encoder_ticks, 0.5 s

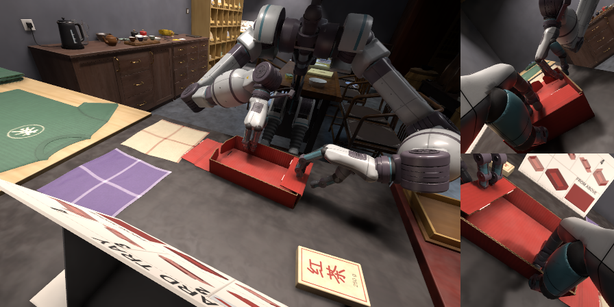R joints 70 32 -50 130 23 -105 62, 617 -54 865, -1 0 -100, 100 -3 -1, 2, tips 20 42 153, 28 65 154, 6 63 155. L joints 79 45 -46 85 124 -74 -74, 730 157 888, -3 -49 -87, 9 87 -49, 32, tips 21 -32 153, 30 -84 155, 6 -85 155. Torso joints 396. Base. Camera 1273 84 1271, -78 -27 -56, -38 92 10
2846,2414,1475,3522,2306,848,2748,2,20,42,153,28,65,154,6,63,155,2945,2564,1521,3016,3456,1209,1201,32,21,-32,153,30,-84,155,6,-85,155,396,0,0,2048

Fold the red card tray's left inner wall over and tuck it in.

2895,2385,1510,3496,2340,795,2739,40,21,25,153,30,87,154,6,87,155,2946,2563,1519,3013,3453,1209,1201,31,22,-32,153,30,-84,155,6,-82,154,396,0,0,2048
